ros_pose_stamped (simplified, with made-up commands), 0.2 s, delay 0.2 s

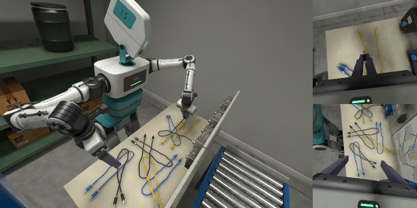R 374 -400 249, 12 38 -92, 96 -30 0, 128. L 455 239 71, 2 41 -91, 100 -6 0, 13. Base. Camera 672 -615 764, -40 70 -59, 81 58 14
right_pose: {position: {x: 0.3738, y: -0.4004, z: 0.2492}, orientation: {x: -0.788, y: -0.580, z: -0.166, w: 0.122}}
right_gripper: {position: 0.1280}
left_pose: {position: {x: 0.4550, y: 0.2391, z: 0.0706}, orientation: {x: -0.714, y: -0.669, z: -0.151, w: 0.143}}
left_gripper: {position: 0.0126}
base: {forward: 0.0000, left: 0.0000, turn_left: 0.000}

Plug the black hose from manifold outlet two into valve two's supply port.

right_pose: {position: {x: 0.3739, y: -0.4005, z: 0.2490}, orientation: {x: -0.788, y: -0.580, z: -0.166, w: 0.122}}
left_pose: {position: {x: 0.4639, y: 0.2287, z: 0.0894}, orientation: {x: -0.777, y: -0.593, z: -0.168, w: 0.129}}
left_gripper: {position: 0.0000}
